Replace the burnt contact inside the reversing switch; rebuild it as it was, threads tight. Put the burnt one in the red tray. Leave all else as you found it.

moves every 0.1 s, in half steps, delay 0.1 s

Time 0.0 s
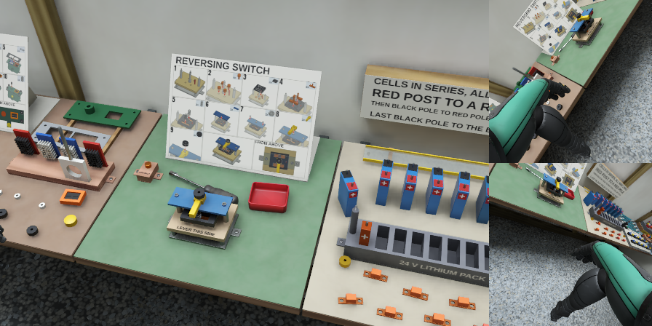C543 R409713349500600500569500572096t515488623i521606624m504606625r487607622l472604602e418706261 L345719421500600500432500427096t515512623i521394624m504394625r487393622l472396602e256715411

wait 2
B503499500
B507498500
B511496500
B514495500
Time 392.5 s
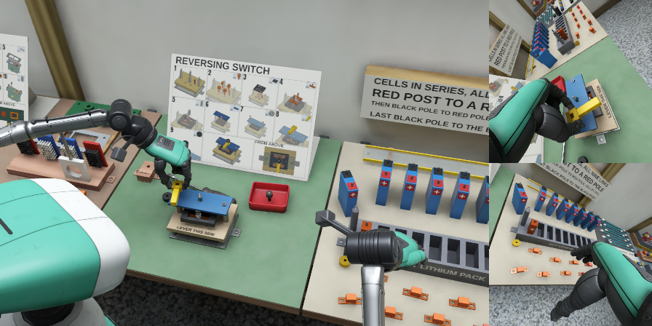C543 R553713396500600499568500573096t515488623i521606624m504606625r487607622l472604602e525704305 L448728475500600500401500513010t517471624i516438625m507455563r490457556l478458551e342684463

L542508489500512498500e544488513
L517524495e519506507
L502522500e502508502
hold
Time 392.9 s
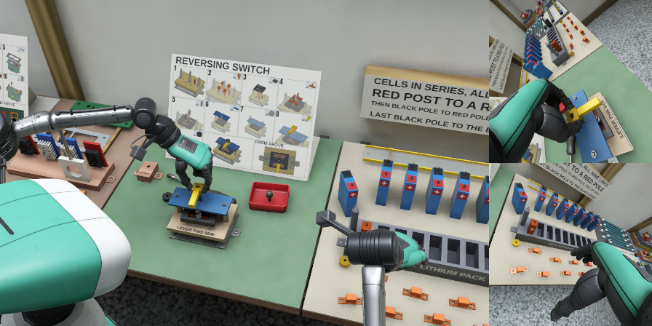C543 R553713396500600499568501573096t515488623i521606624m504606625r487607622l472604602e525704305 L458729472500600499403500523010t517471624i516438625m507455563r490457556l478458551e352681467

hold
hold
L500498500500502500500
L500500500500504500500
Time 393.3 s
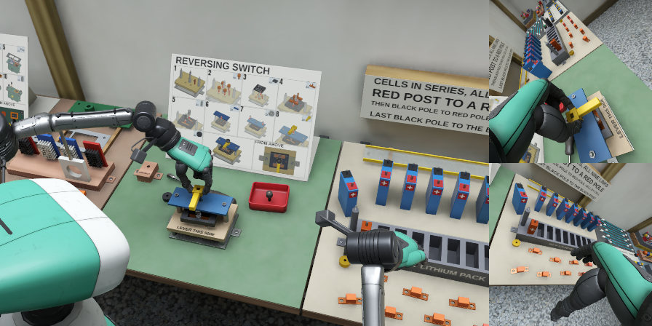C543 R553713396500600499568500573096t515488623i521606624m504606625r487607622l472604602e525704305 L458730472500600499403501523010t517471624i516438625m507455563r490457556l478458551e352681467

L500500500500506500500
L500500500500506498500
L500500500500506498500
L498502502498506500500
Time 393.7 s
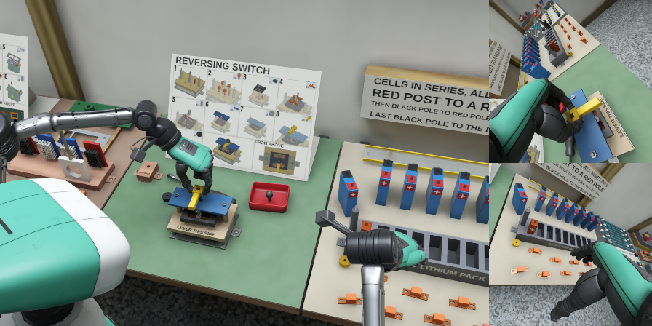C543 R553713396500600499568501573096t515488623i521606624m504606625r487607622l472604602e525704305 L458730473501600499403501526010t517471624i516438625m507455563r490457556l478458551e353681467

L498504502498506500500
L500508500
L500510500
L500510500t500483495
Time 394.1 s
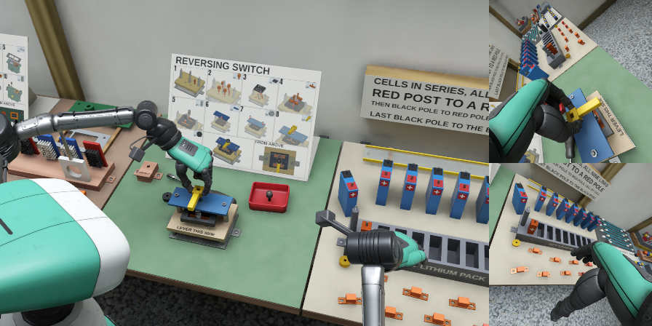C543 R553713396500600499568501573096t515488623i521606624m504606625r487607622l472604602e525704305 L458731473501600499405502530010t517471624i516438625m507455563r490457556l478458551e353682467

L500510500
L500510498
L500510500
L500510500
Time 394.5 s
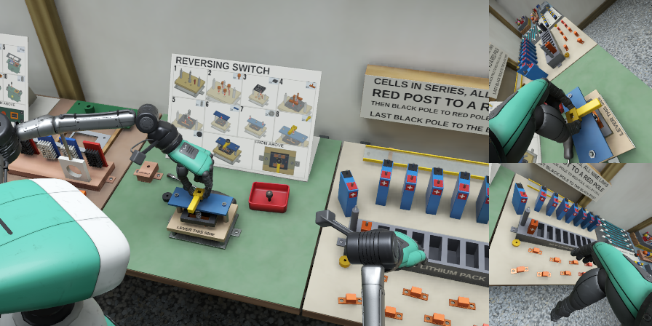C543 R553713396500600499568501573096t515488623i521606624m504606625r487607622l472604602e525704305 L458733473501600499405502530010t516471624i516438626m507455563r490457556l478458551e353683467

L500510500
L500500500
hold
L500500500
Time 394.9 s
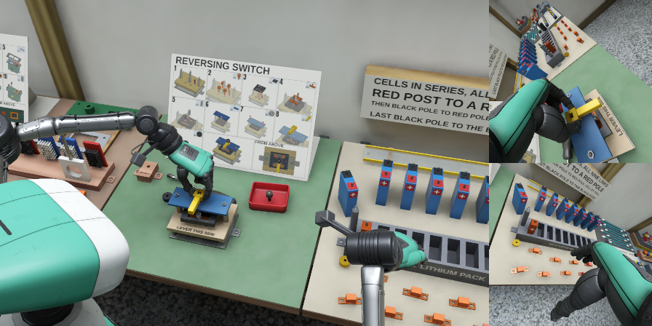C543 R553713396500600499568500573096t515488623i521606624m504606625r487607622l472604602e525704305 L458734473502600499405502530010t515471624i516438626m507455563r490457556l478458551e353683467

hold
hold
hold
hold
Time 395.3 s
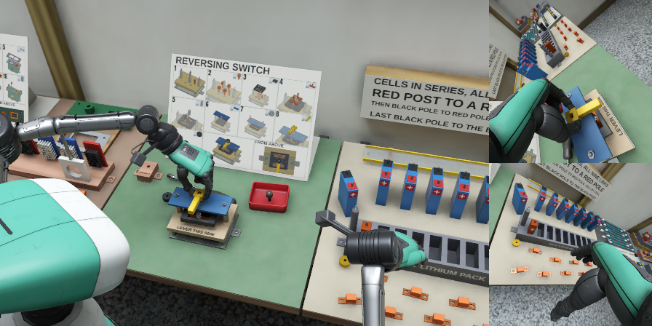C543 R553713396500600499568501573096t515488623i521606624m504606625r487607622l472604602e525704305 L458734473501600499405502530010t515471624i516438626m507455563r490457556l478458551e353683467

hold
L500502502
L498502502
L498502500t503484495
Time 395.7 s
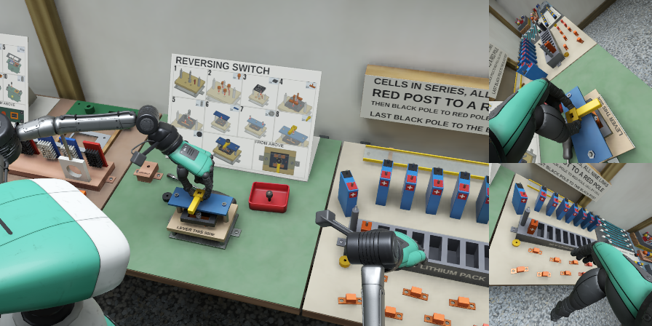C543 R553713396500600499568500573096t515488623i521606624m504606625r487607622l472604602e525704305 L458734473501600499405502530010t515471624i516438626m507455563r490457556l478458551e353683467

L498502498
L500502498
hold
L502500500
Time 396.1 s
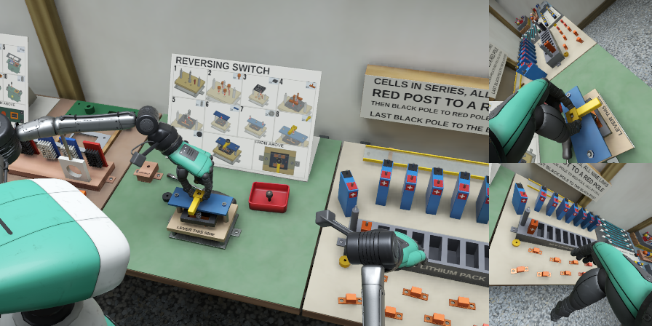C543 R553713396500600499568501573096t515488623i521606624m504606625r487607622l472604602e525704305 L458734473501600499405502530010t516471624i516438626m507455563r490457556l478458551e353683467

hold
L500500502
L500502502
L500506500
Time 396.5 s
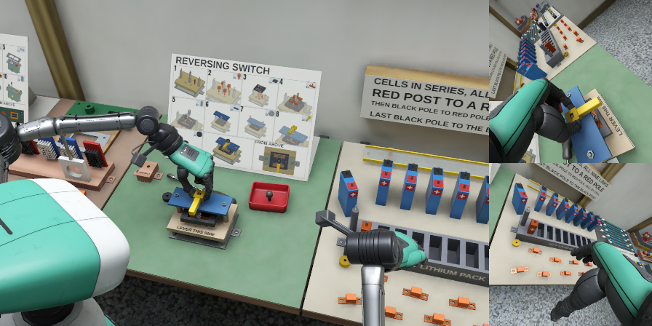C543 R553713396500600499568500573096t515488623i521606624m504606625r487607622l472604602e525704305 L458735473501600499405502530010t517471624i516438626m507455563r490457556l478458551e353683467

L498508498
L498510498
L500510500
L500508500
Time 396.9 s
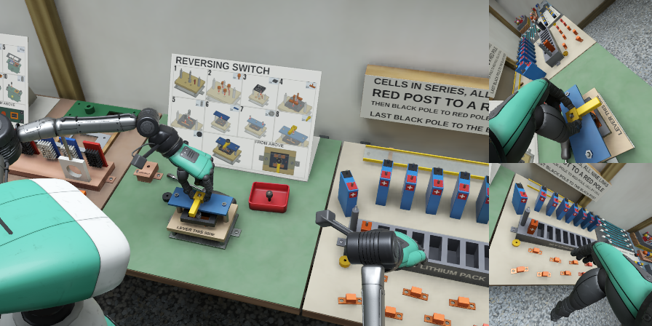C543 R553713396500600499568501573096t515488623i521606624m504606625r487607622l472604602e525704305 L458736473501600499405502530010t517471624i516438626m507455563r490457556l478458551e353684467

L500506500
hold
hold
Lt500490497i501511496
Lt500498499i500503499
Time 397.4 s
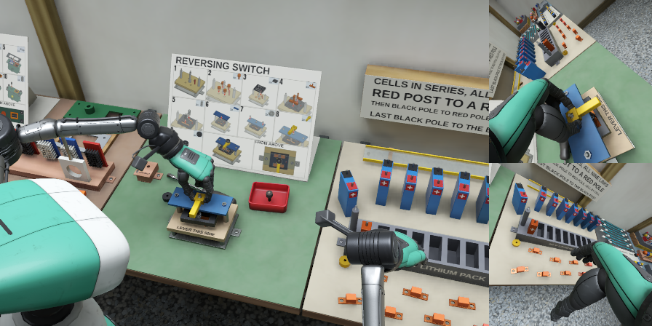C543 R553713396500600499568500573096t515488623i521606624m504606625r487607622l472604602e525704305 L458737473502600499405502530010t517471624i516438626m507455563r490457556l478458551e353684468

Lt500501500i500499500
Lt500501500i500499500
Lt500502500i500498500
Lt500502500i500498500
Lt500507500i500491500m500501503r500501502l500501501
Lt499510501i500489500m500501507r500502506l501503503
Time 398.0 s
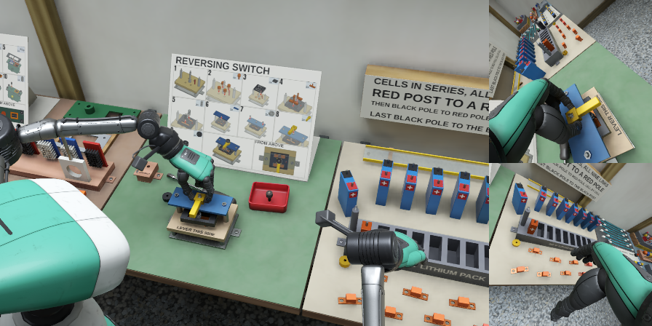C543 R553713396500600499568500573096t515488623i521606624m504606625r487607622l472604602e525704305 L458737473501600499405502530014t517474624i516435625m507455563r490457556l478458551e353684468

Lt498510501i499489500m500502507r500501504l501503505
Lt498509501i499496500m499500506r500501503
Lt498507500i499501500m499500504r500501505l500500505
L498500500i500503500m500500503
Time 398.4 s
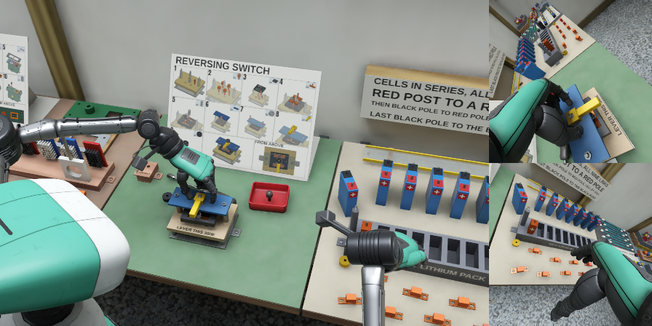C543 R553713396500600499568500573096t515488623i521606624m504606625r487607622l472604602e525704305 L458737473501600499405502530026t516481624i515424625m507457571r490459560l479461555e353684468

L498494500m500500502r500500504
L500478502l501500501
L497464504500496500500t500497500m500500501l501500501
L486462514500486500500t501494500
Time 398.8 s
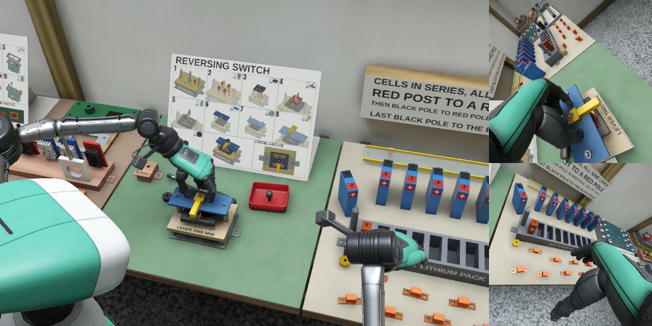C543 R553713396500600499568501573096t515488623i521606624m504606625r487607622l472604602e525704305 L458736473501600499405502530030t514486624i515426625m506456574r490460565l478461559e353684467

L469476527500472500500
L454500543500454500500
L443522551500438502500t500498500
L438532557498432502500
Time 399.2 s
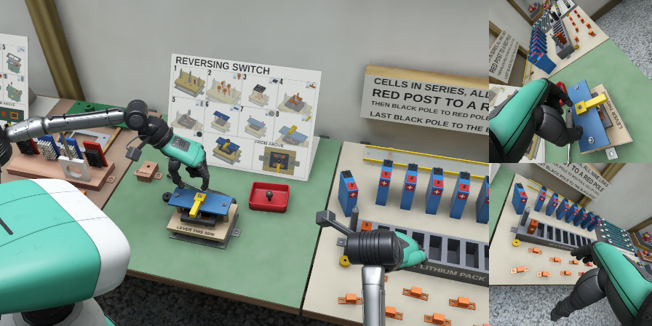C543 R553713396500600499568501573096t515488623i521606624m504606625r487607622l472604602e525704305 L454731477501600499401501516025t515481624i515426625m506457574r490460566l479461559e346684465

L440534557498430500500
L450530548500430502500
L457528540500436502500
L464532537501448504500
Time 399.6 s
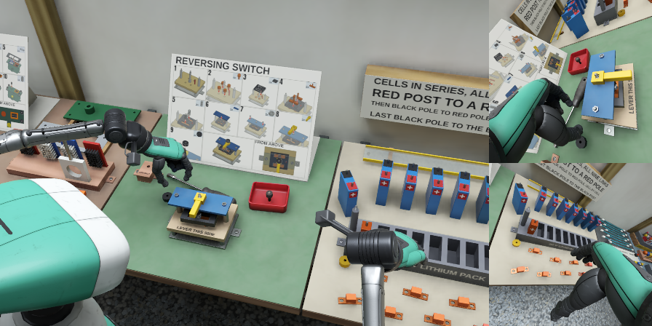C543 R553713396500600499568501573096t515488623i521606624m504606625r487607622l472604602e525704305 L442737489502600498405501468023t515480624i515426625m506457574r490460566l479461559e335689460

L466546533501462504500
L471564528502480502500e492508497
L478572521e492508497
L488560512e500506500
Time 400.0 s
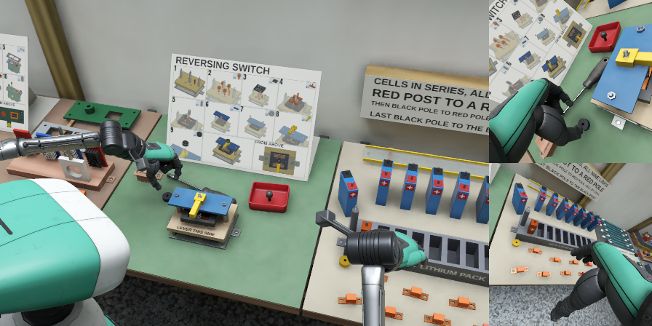C543 R553713396500600499568501573096t515488623i521606624m504606625r487607622l472604602e525704305 L433747497500600500422500437023t515480624i515426625m506457574r490460566l479461559e332691458

L495542503e503500505
L500520500e504500501
hold
hold
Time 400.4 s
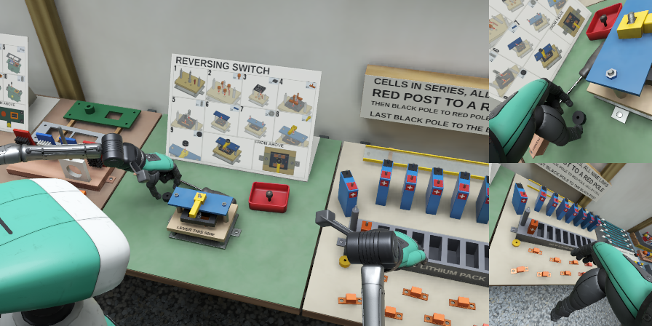C543 R553713396500600499568500573096t515488623i521606624m504606625r487607622l472604602e525704305 L432757499500600500422500437023t515480624i515426625m506457574r490460566l479461559e332692459

hold
L498508500
L498518500
L498524498
